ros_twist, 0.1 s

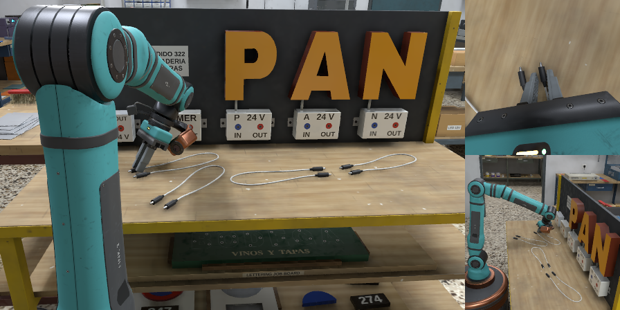R 542 -154 16, -10 52 -85, 98 19 0, 18. Camera -458 -14 440, 86 -36 -37, -38 -92 1

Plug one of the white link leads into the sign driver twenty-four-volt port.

twist: {linear: {x: 0.000, y: 0.000, z: 0.000}, angular: {x: 0.00, y: 0.00, z: 0.00}}
gripper: {position: 0.000}
